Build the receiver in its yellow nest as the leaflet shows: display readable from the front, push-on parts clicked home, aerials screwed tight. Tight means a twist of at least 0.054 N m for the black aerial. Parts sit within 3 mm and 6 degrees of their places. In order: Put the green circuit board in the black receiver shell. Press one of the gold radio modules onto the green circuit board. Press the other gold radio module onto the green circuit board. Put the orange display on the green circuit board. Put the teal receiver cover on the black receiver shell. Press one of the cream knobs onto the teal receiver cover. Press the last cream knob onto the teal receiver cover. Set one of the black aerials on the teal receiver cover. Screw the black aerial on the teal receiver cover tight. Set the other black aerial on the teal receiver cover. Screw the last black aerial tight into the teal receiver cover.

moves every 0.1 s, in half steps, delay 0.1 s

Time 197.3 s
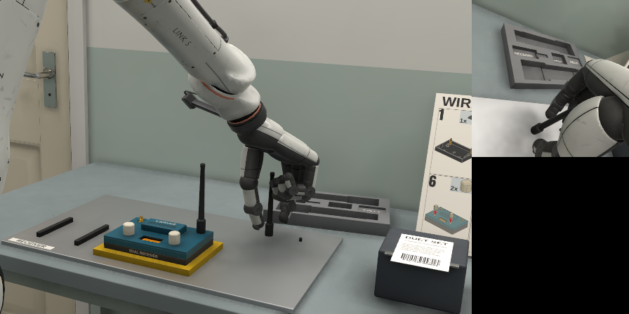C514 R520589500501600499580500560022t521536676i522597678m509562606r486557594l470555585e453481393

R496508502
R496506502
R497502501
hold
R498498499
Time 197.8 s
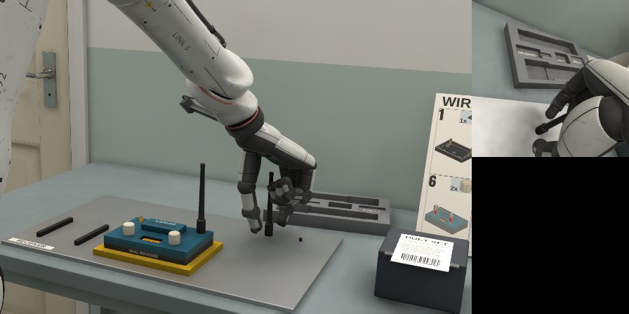C514 R519591501501600499580500560022t521536676i522597678m509562606r486557594l470555585e453481394

Rt500502500i499497500
Rt500503500i499496500
hold
Rt500503501i500495500
Ri500495500
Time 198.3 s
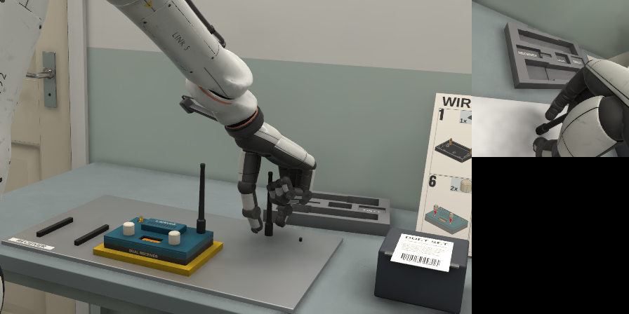C514 R519591501501600499580500560017t522539676i521593678m509562605r486557594l470555585e453481395

Rt499503500i500495500
Rt499505500i500495500
Rt500505500i501495500
Rt500505500i501495500m499500500
Rt500505500i501495500
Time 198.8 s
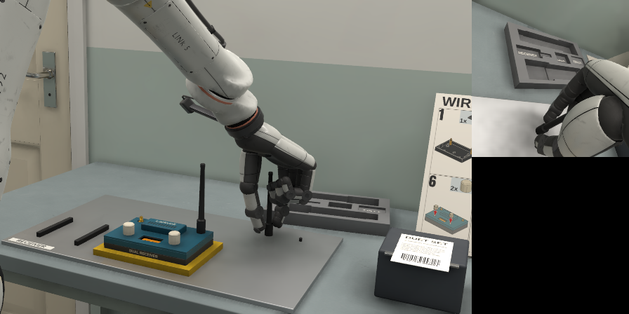C514 R519591501501600499580500560007t521546677i523585678m509562605r486557594l470555585e453481395

Rt500505500i501495500
Rt500505500i500495500
Rt500505500i499500500m501500500
Rt500505498i500494498r500500499l500500499
Rt501510496i502488495m501500496r500500496l500501497
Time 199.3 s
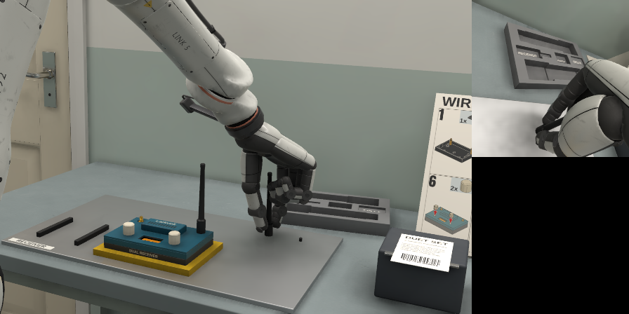C514 R519591502501600500580500560001t521550677i522583679m509562605r486557594l470555585e453481394

Rt502515494i503482493l501500496
Rt502516495i503484494m500500495r500500496l501501496
Rm500500495r500500496l501501496
Rr500500496
Rm500500496r500501496l501501497
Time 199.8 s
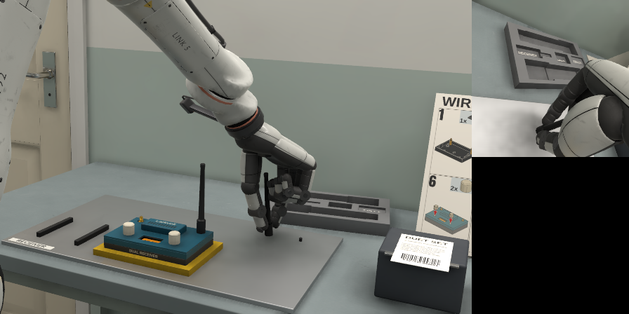C514 R519591501501600499580500560000t521550676i523580678m509562598r486557587l470557578e453481395

Rm500500496r500501496l500501497
R499496497
R499490497m500500496r500501496l500501497
R499482497i502486495m500500496l500501497
R501470498
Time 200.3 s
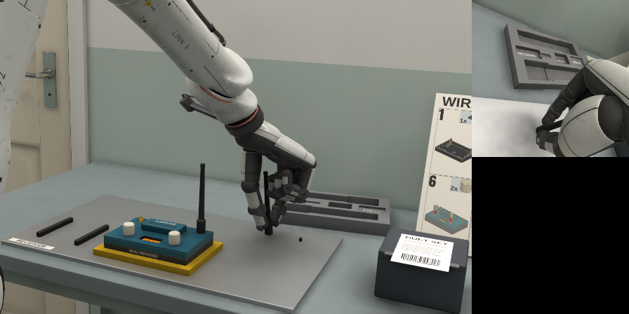C514 R519589501501600500580500560000t521550676i523580678m509563592r486558582l470558574e452481394

R498456499m500501497r499502498l500501498
R492432497500492500500
R483424497499482502500
R475446494499468502500r500502499
R470476495499456502500
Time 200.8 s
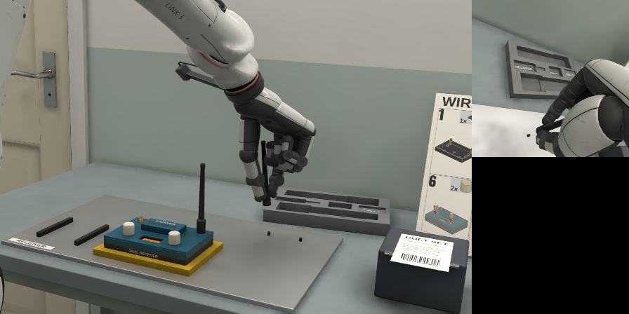C514 R516574501501600499571500570001t521550676i523580678m509564590r486560580l469559572e449478387

R468490494499450502500
R471496494501452503500
R469500493501452503500
R468502494501452503500
R468502494501452503500
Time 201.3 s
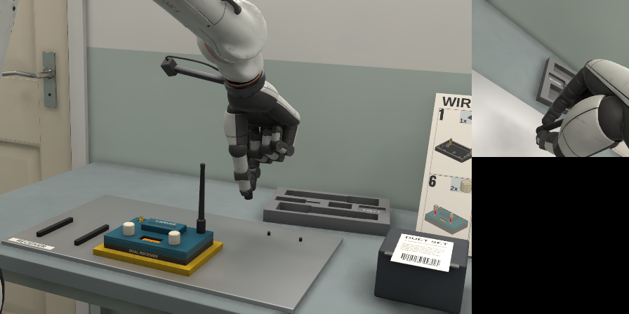C514 R508573500502600499533501594001t521550676i523580678m509564590r486561579l469559572e449477383

R468504494501450503500
R467504493501448503500
R465504492501444503500
R462504493501440503500
R460506492501436503500
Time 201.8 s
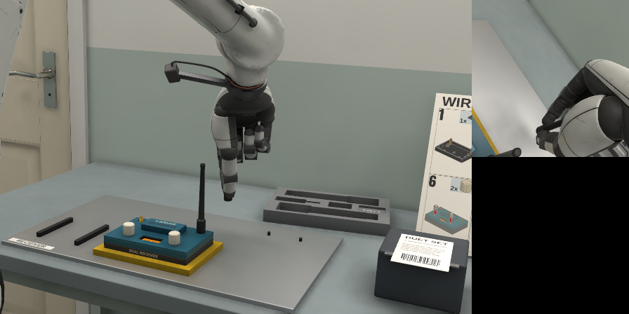C514 R498574498503600500483501598000t521550676i523580678m509564590r486561579l469559572e452478385

R459506491500434504500
R459506491500434504500
R458506492498436503500
R456506491498434503500
R458506492498434503500
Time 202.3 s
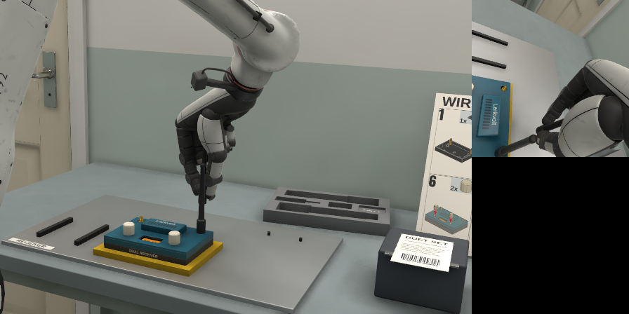C514 R487576496503600501429501570000t521550676i523580678m509564590r486561579l469559572e457482393

R459506491498434503500
R459506491496434502500
R459508491497434501500
R458508492497434501500
R458506492496436502500
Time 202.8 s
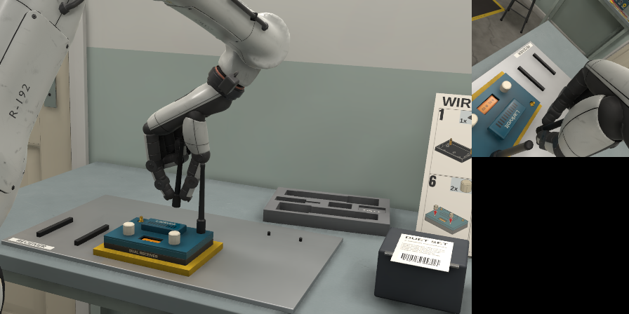C514 R475577495502600504401502514000t521550676i523580678m509564590r486561579l469559572e459488404

R453506492496446502500
R450508490497458501500
R454510490497476501500t503517495
R463510491
R478508493497498501500
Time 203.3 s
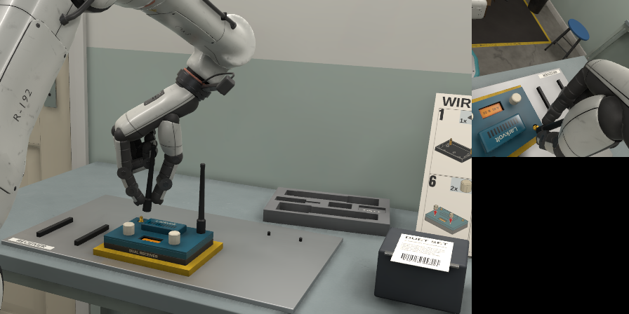C514 R463579493501600503402502482000t521550676i523580678m509564590r486561579l469559572e456490409

R489506495
R497506498
hold
hold
hold
R500500496
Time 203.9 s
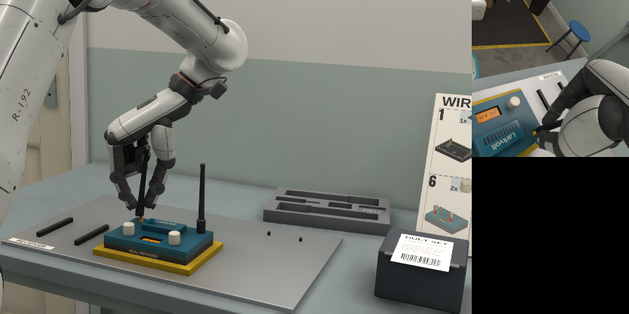C514 R462581492501600502402501482000t521550676i523580678m509564590r486561579l469559572e455490409

R502504497
R502506497
R501506498
R501508498
R501512498
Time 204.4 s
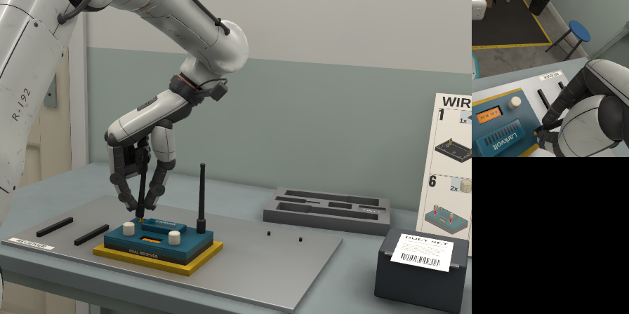C514 R462581492501600502402501482000t521550676i523581678m509564590r486561579l469559572e456490409

hold
R501514498
hold
hold
R504508498
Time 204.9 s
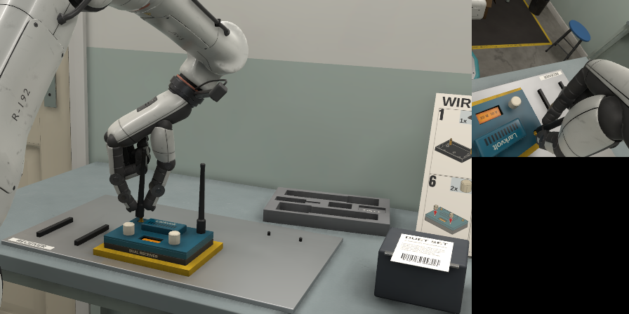C514 R462582492501600502402501482000t521551676i523581678m509564590r486561579l469559572e456490409

R504502498
R501496498
R501492498
R501492498
hold
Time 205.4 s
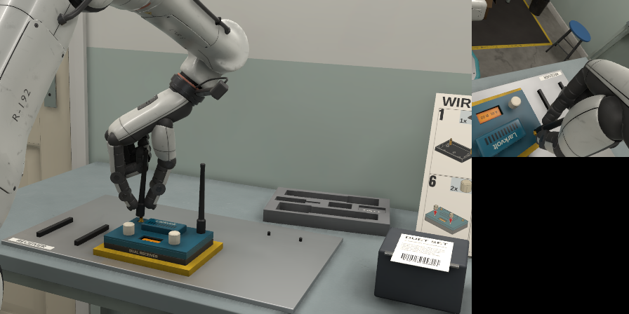C514 R462580492501600502402501482000t521551676i523581678m509564590r486561579l469559572e456490409

hold
hold
R499502497
R499508497
R501508498
R501506498
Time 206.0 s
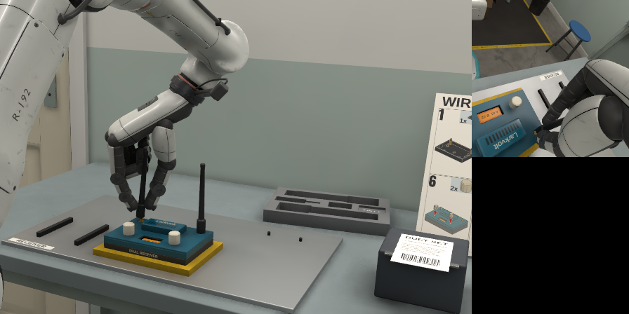C514 R463582492501600502402501482000t521551676i523581678m509564590r486561579l469559572e456490409

R499506497
R499506497
R501504498
R501506498
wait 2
R501498498
R501492498
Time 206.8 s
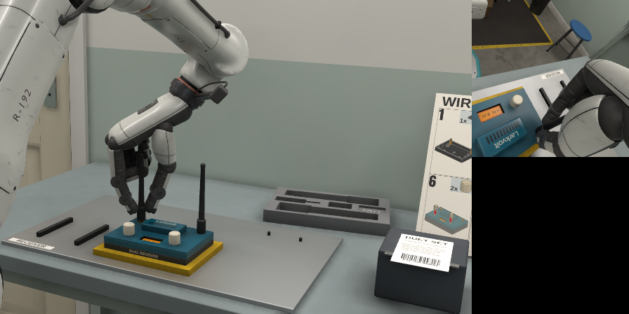C514 R462583492501600502402502482000t522551676i523581678m509564589r486561579l469559572e456490410

R501488498
R499484497
R499488497
hold
hold
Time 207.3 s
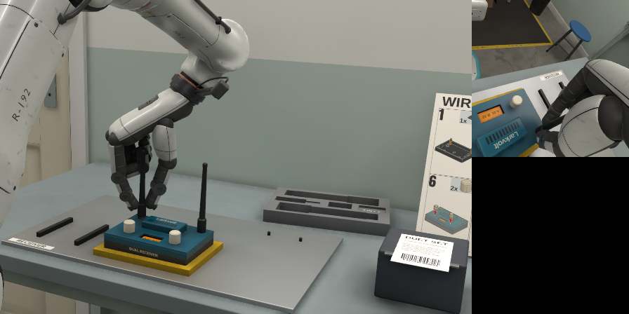C514 R463581492501600502402502482000t522551676i523581678m509564590r486561579l469559572e456490409

R496498500
R497502498
R497504498
R499506497
R501506498
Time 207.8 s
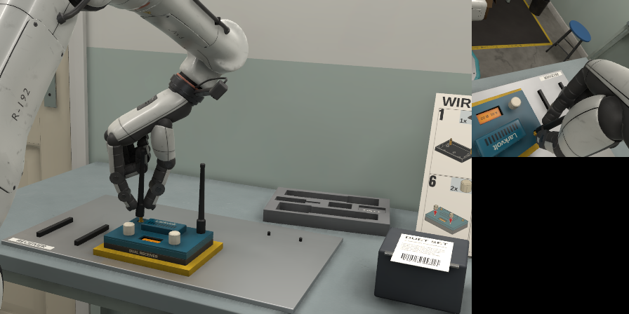C514 R462581492501600502402501482000t521551676i523581678m509564590r486561579l469559572e455490409

R501506498
R501508498
R501510498
hold
hold
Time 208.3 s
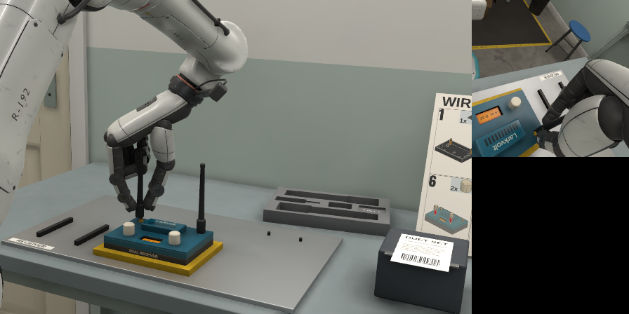C514 R462581492501600502402501482000t521551676i523581678m509564590r486561579l469559572e455490409

R501502498
R501496498
R501492498
R501488498
R499490497
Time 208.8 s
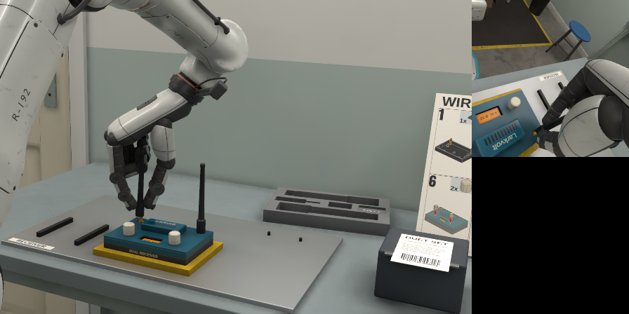C514 R462580492501600502402501482000t521551676i523581678m509564590r486561579l469559572e455490409

R499494497
hold
hold
R504502498
R507504500
R506504499
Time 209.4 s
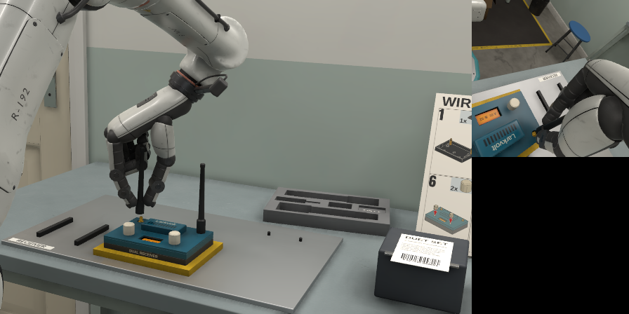C514 R462580492501600502402501482000t521551676i523581678m509564590r486561579l469559572e456490409

R501506498
R499506497
R501506498
R501504498
R501506498
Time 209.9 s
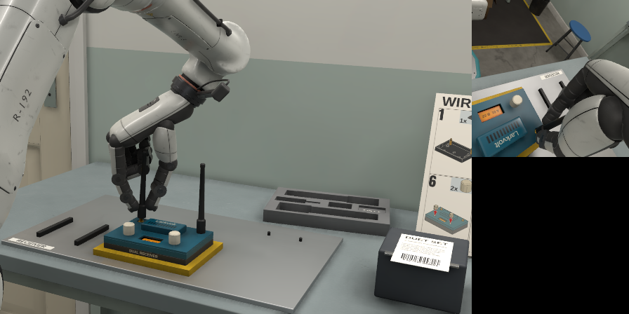C514 R463582492501600502402501482000t521551676i523581678m509564590r486561579l469559572e456490410

R501508498
R501506498
R501504498
hold
hold
R503504499499528502500
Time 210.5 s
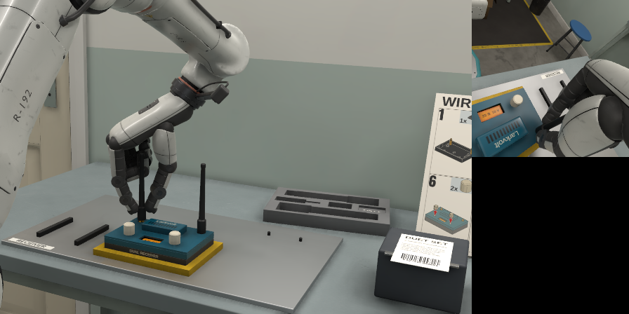C514 R463583492501600502402501482000t522551676i523581678m509564589r486561579l469559572e456490410

R503504499498558503500
R504504498501582503500
R502504497503598499500
R502504497503600499500
R502504497504600498500
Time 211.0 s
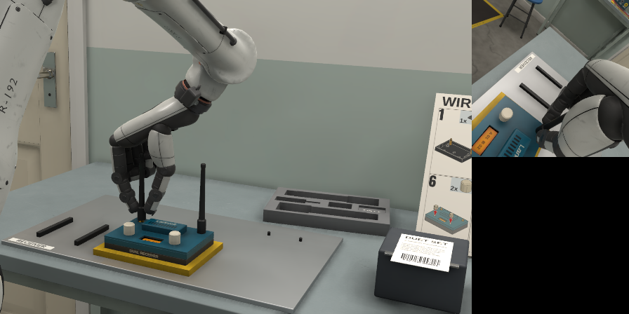C514 R463582492500600499411501546000t522551676i523582678m509564590r486561579l469559572e452480393

R502506497504590498500
R502506497504576498500
R501506498504568498500
R500506496502562497500
R500506496502554497500
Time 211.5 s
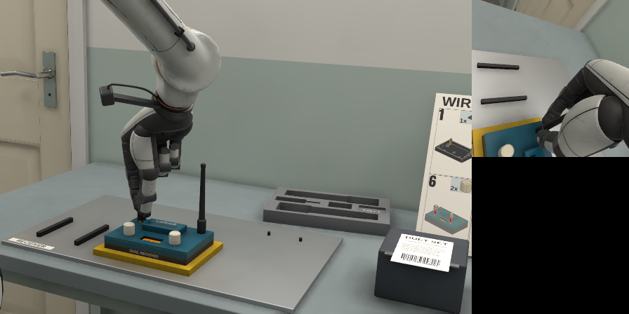C514 R463582492499600499468500595000t522551676i523581678m509564589r486561579l469559572e442474376

R502508497502548497500
R502508497499544497500
R502506497499538497500
R502508497499534497500
R502508497499532497500t501516495i502484495
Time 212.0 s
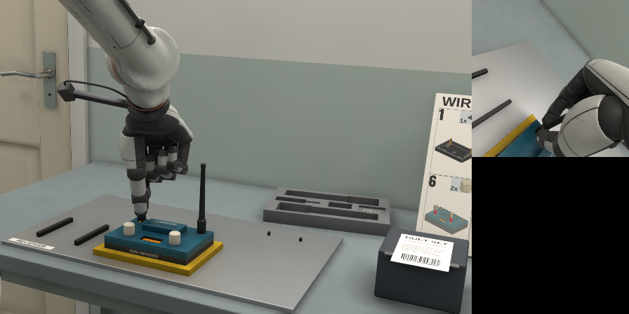C514 R463582492500600500509500600000t522552676i523582678m509564589r486561579l469559572e438473369

R502508497499532497500
R502508497499532497500
R504508498499532497500
R505508496499536497500
R505506496499538497500
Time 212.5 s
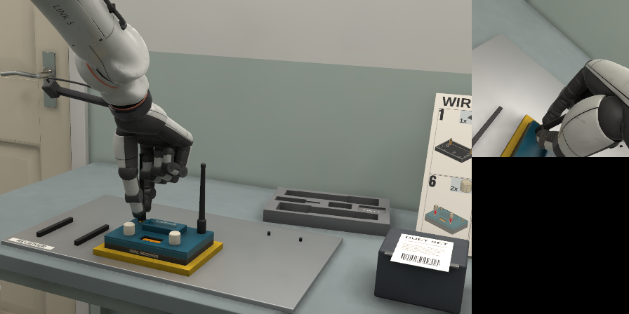C514 R463582492499600500538500592000t522551676i523581678m509564589r486561579l469559572e437473368

R505506496499540497500
R505506496499550497500
R505506496499560497500
R506504499499564497500
R504504498498574496500
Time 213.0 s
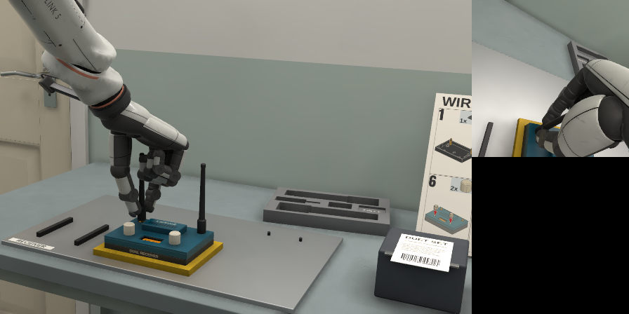C514 R463582492499600501576500565000t522551676i523581678m509564589r486561579l469559572e436473374

R504504498497586498500t500518494
R504504498498594499500
R504504498498598499500
R501504498497602498500
R501504498497606498500
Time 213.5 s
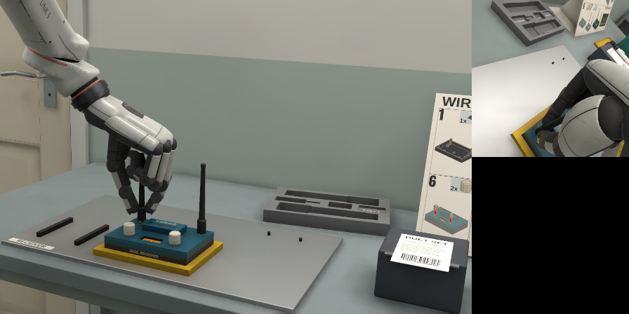C514 R463583492499600501599501487000t521550676i523580678m509563589r486561579l469559572e434480397

R501502498497610501500
R500502500497612501500
R500504500497612501500
R500504500499612502500
R502504501498610503500
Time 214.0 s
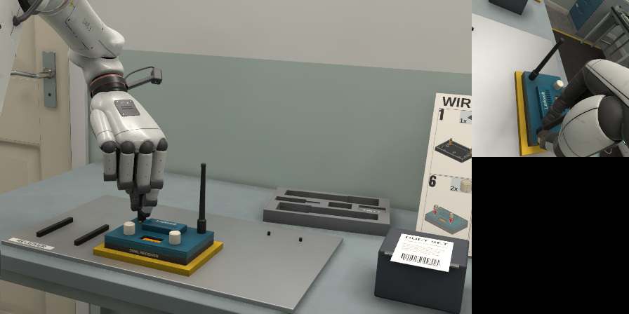C514 R463583492501600501539500408000t520551676i523581678m509564589r486561579l469559572e440496420

R501504503500608504500
R501504503501604503500
R500502500501590503500t503515495i503483494
R502502501501570503500t502511497i502487496
R500502500502540504500t501504499i501496499
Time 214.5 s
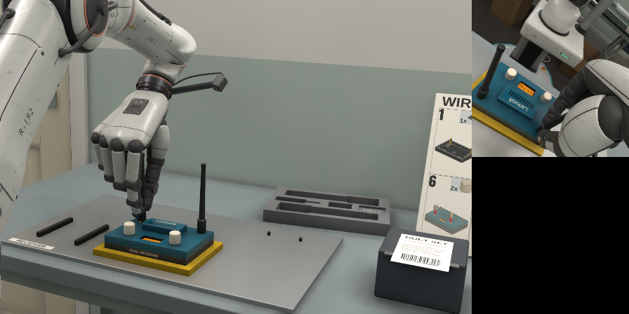C514 R463583492501600499450500413000t520552676i523582678m509564589r486561579l469559572e451501424

Rt499500500i500501500
Rt499499500i499501500
R500502500t499498500i499501500
Rt500497500i500501500
hold
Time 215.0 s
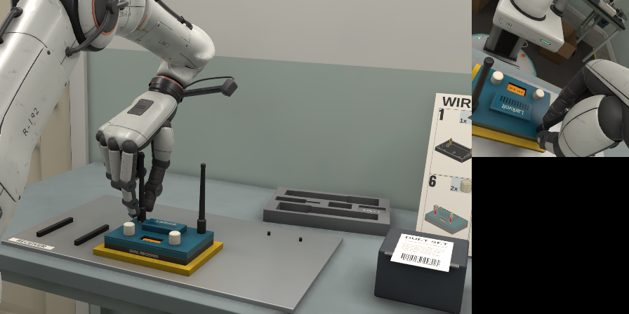C514 R463583492500600500440500420003t520550676i522585679m509564589r486561579l469559572e452501424

R501498498500500500500t500499500i500501499
Rt500501500
hold
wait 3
Rr501500500l499500500
R499496497500496500500
